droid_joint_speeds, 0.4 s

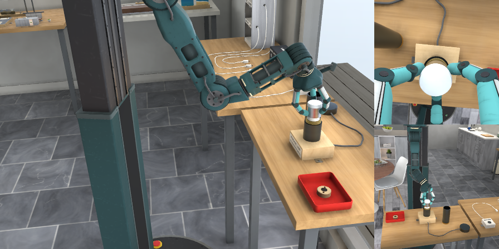R joints -12 18 102 39 -87 115, 525 174 959, 27 10 -96, -12 -98 -14, 41, tips 0 -30 151, 25 14 151, -24 14 151. Torso joints 747. Base. Camera 366 -1100 1579, -18 86 -47, 98 18 -5

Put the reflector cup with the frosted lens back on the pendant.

[0.00, -0.01, -0.03, 0.00, 0.03, -0.02, 0.82, 0.000, -0.007, 0.004, 0.010, 0.005, 0.006, -0.007, 0.005, 0.004, 0.000, 0.000, 0.000, 0.000]
